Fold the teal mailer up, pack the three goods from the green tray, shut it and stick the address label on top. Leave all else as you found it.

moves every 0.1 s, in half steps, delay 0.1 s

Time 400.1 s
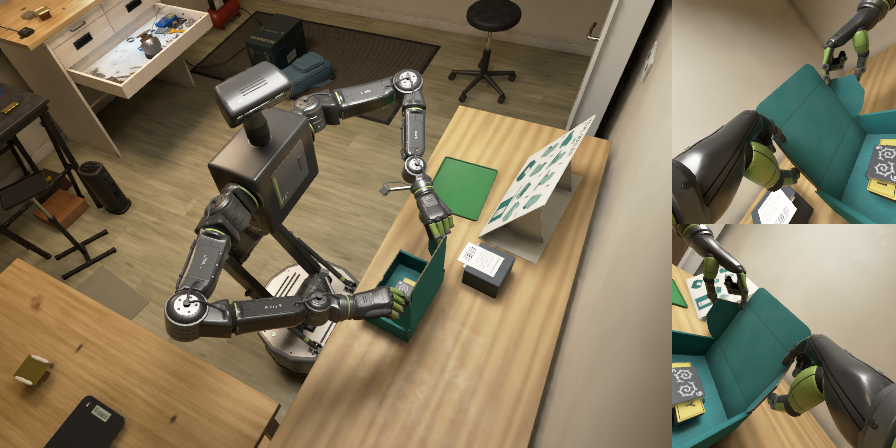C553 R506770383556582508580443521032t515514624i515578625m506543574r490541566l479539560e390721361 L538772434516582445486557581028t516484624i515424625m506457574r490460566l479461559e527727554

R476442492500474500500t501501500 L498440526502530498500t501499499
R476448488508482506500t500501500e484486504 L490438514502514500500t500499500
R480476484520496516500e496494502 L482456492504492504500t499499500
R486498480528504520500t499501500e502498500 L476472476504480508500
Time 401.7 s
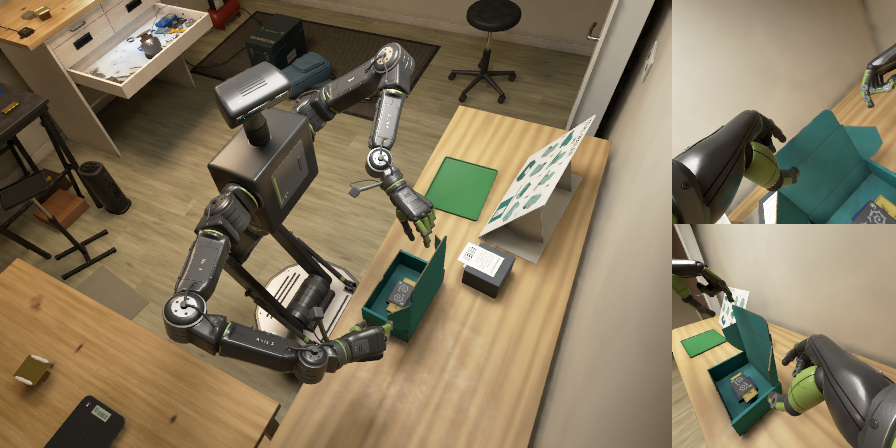C553 R491766369518569571598484490030t515516624i515578625m506543574r490541566l479539560e390722361 L523745417525590463443544569027t515483624i515424625m506457574r490460566l479461559e514686524

R496520478528506520500 L507480462502480506500e477486444
R518540472520504516500 L529488460502488502500e489502452
R542558469508502508500 L546498465e500516464
R540546479 L542502479500498500500
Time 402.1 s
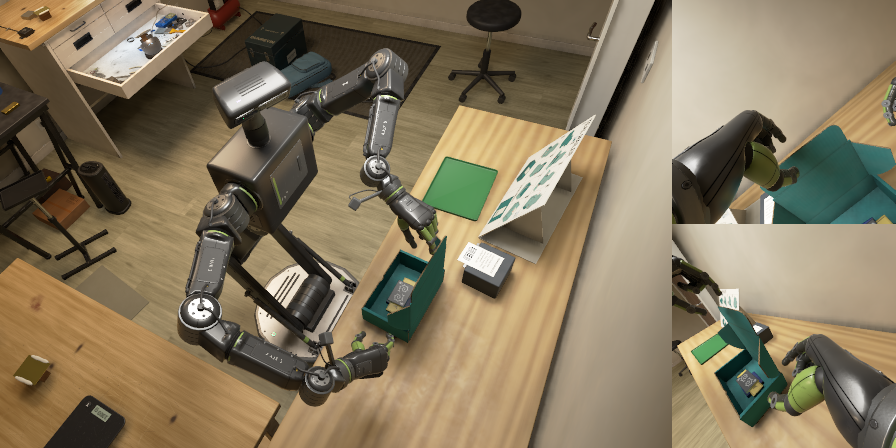C553 R494774362513559580599497486030t515516624i515578625m506543574r490541566l479539560e402725360 L529742408526591467435542564027t515483624i515424625m506457574r490460566l479461559e511686514

R518518494 L518502494
R498498504500500498500 L498496504
hold
hold
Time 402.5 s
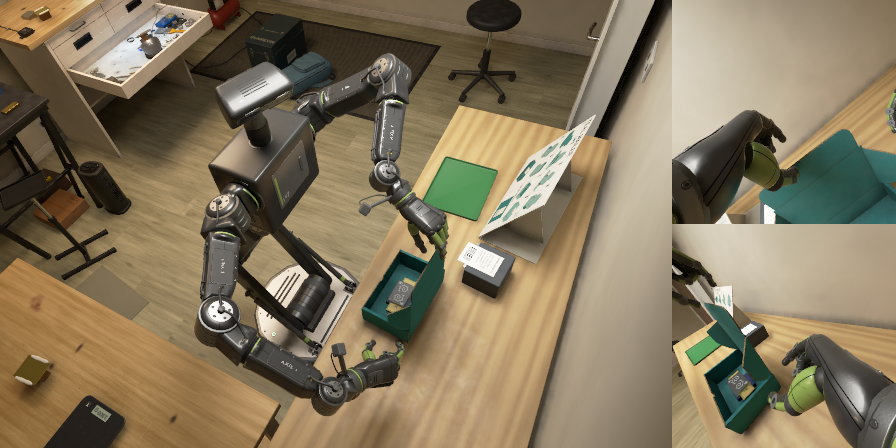C553 R497777361513559580599497486030t515516624i515578625m506543574r490541566l479539560e405727360 L531743407526591467435541563027t515483624i515424625m506457574r490460566l479461559e511687513

hold
R504498502 L504500502
R504498500 L504500502
hold
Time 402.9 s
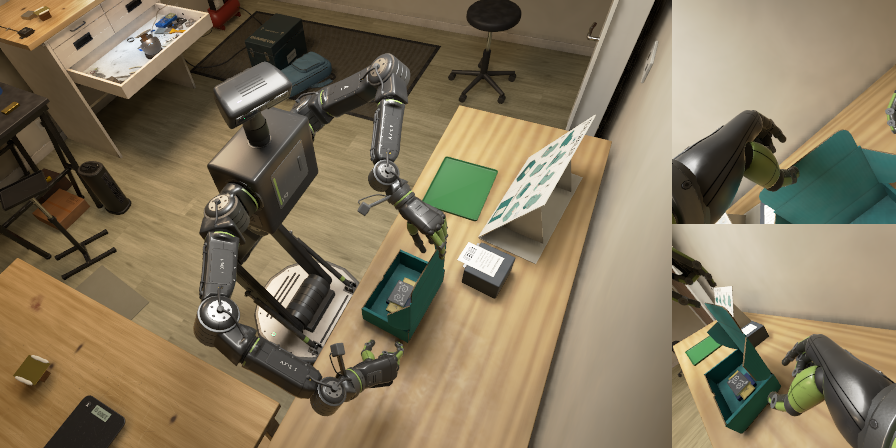C553 R497777361513559580599497486030t515516624i515578625m506543574r490541566l479539560e406727360 L531743407526591467435542563027t515483624i515424625m506457574r490460566l479461559e511687513

hold
L492516506
L490534508e518528494
L496544506e526542494
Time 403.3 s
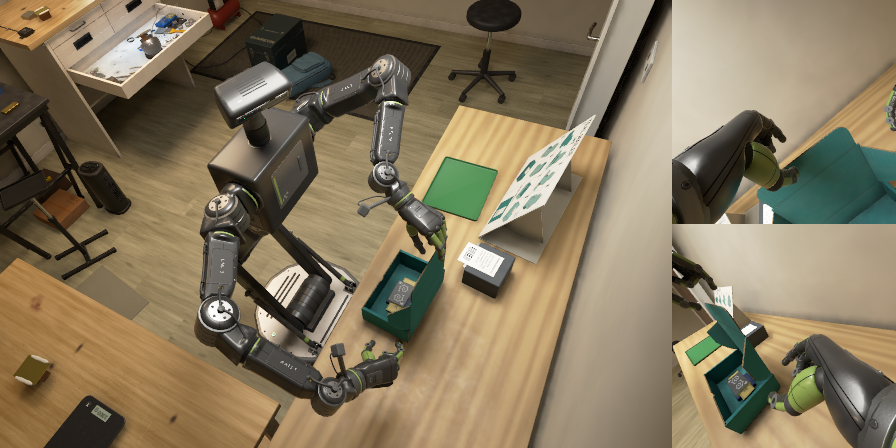C553 R497777361513559580599497486030t515516624i515578625m506543574r490541566l479539560e406727360 L530747408526591467435542563027t515483624i515424625m506457574r490460566l479461559e513690512

L500540504
L500524504
L498506504
hold
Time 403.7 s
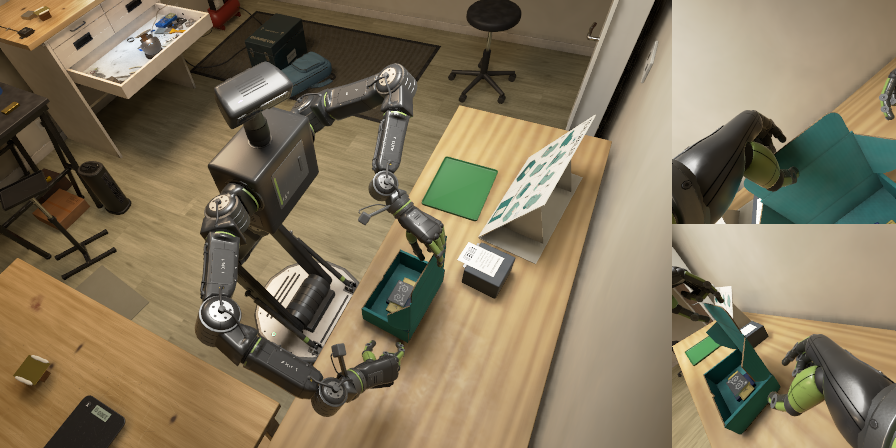C553 R497777361513559580599497486030t515516624i515578625m506543574r490541566l479539560e406727360 L530753408526591467435542563027t515483624i515424625m506457574r490460566l479461559e516694512

hold
hold
hold
hold
L498496504
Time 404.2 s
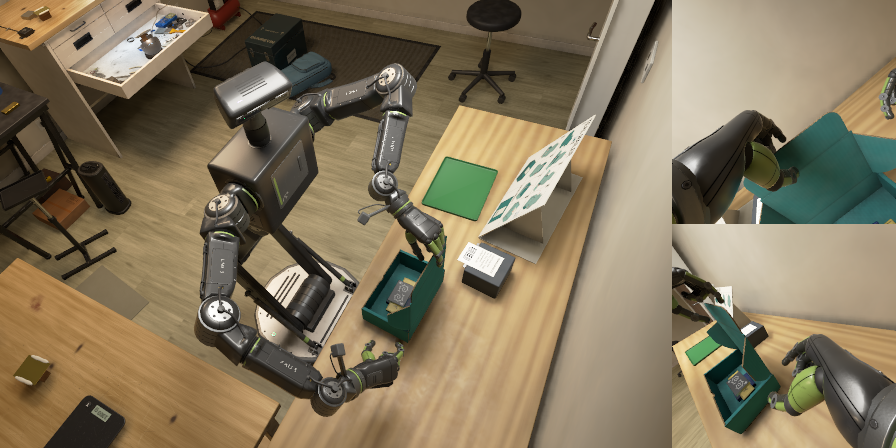C553 R497777361513559580599497486030t515516624i515578625m506543574r490541566l479539560e406727360 L530753408526591467435542563027t515483624i515424625m506457574r490460566l479461559e516694512

hold
hold
hold
Lt500495500i500504500
hold
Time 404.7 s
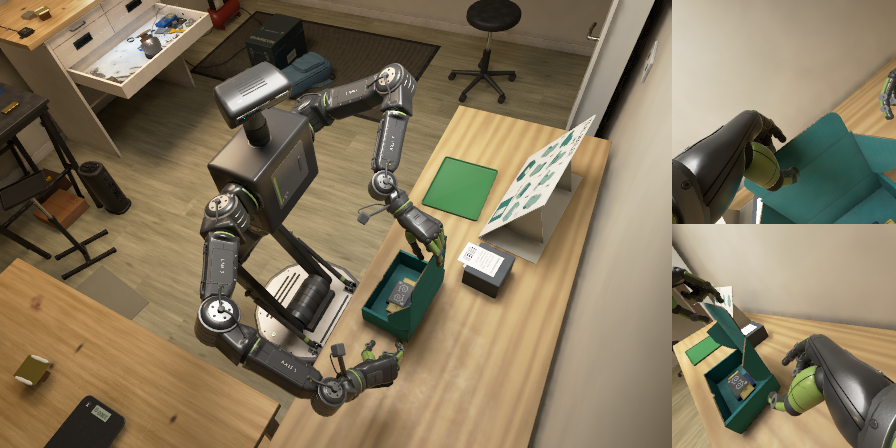C553 R497777361513559580599497486030t515516624i515578625m506543574r490541566l479539560e406727360 L530753408526591467435542563027t515482624i515424625m506457574r490460566l479461559e516694512

Li500504500
Lt500496500i500504500
Li500504500
Lt500496500i500504500
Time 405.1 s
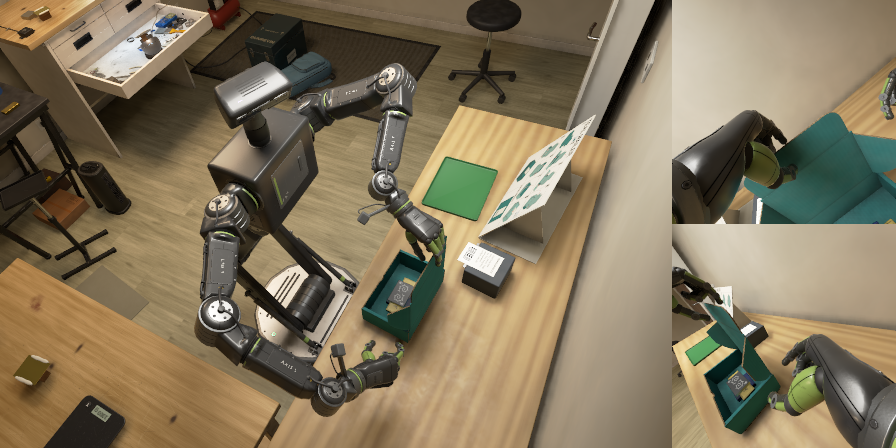C553 R497777361513559580599497486030t515516624i515578625m506543574r490541566l479539560e406727360 L530753408526591467435542563019t515477624i515429625m506457574r490460566l479461559e516694512

Lt500496500i500504500
Lt500496500i500504500
Lt500496500i500504500
Lt500496500i500504500
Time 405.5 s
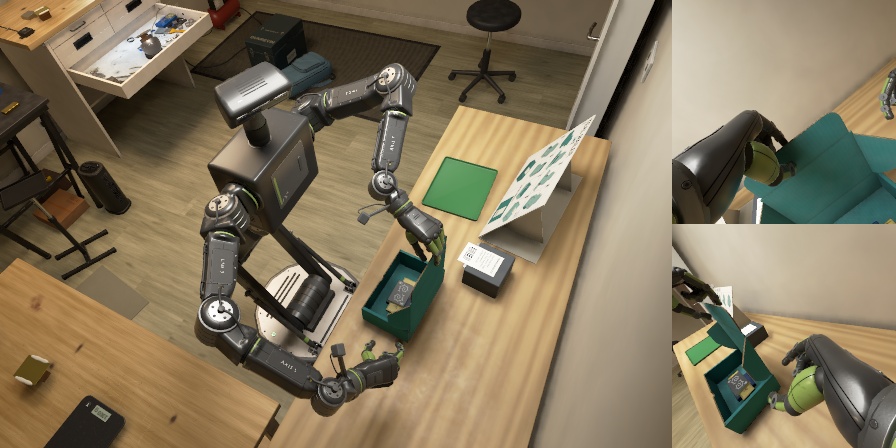C553 R497777361513559580599497486030t515516624i515578625m506543574r490541566l479539560e406727360 L530753408526591467435542563012t515472624i515434625m506457574r490460566l479461559e516694512

Lt500496500i500505500
Lt499496500i500505500
Lt499496500i500505500
Lt499496500i500505500
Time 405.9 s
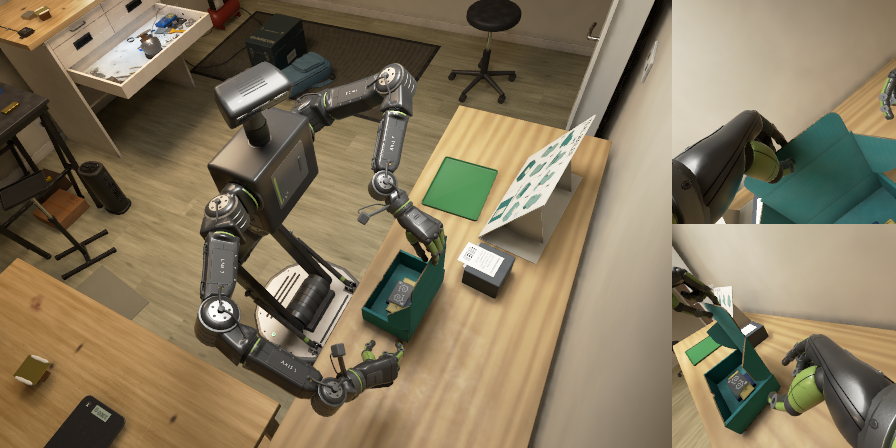C553 R497777361513559580599497486030t515516624i515578625m506543574r490541566l479539560e406727360 L530753408526591467435542563005t515468624i516439625m506457574r490460566l479461559e516694512

Lt500496500i500505500
Lt500496500i500505500
Lt501496500i501506500
Lt500496500i501506500
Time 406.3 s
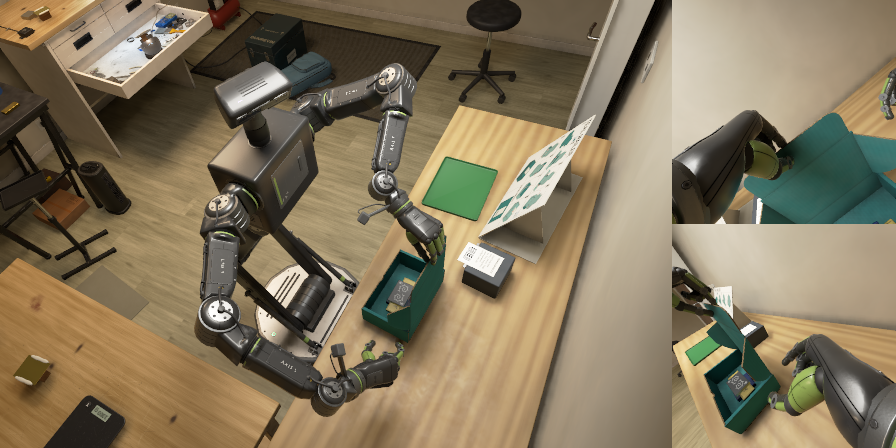C553 R497777361513559580599497486030t515516624i515578625m506543574r490541566l479539560e406727360 L530753408526591467435542563000t515463624i516444626m506457574r490460566l479461559e516694512

Lt500499500i500503499
Lt500495498i501507498m500500499r500500499l500500499
Lt501490496i502509496m500500497r500500497l500500497
Ll501500497
